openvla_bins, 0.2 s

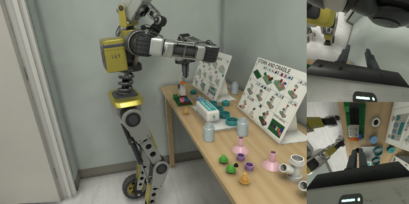R 196 -167 1375, 9 93 35, 94 -20 29, 8. L -66 -342 1463, -51 70 49, -24 -67 70, 46. Base. Camera 552, -9 -93 -36

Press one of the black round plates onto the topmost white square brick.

125 122 146 128 126 126 1 128 128 128 128 128 128 106 128 128 128
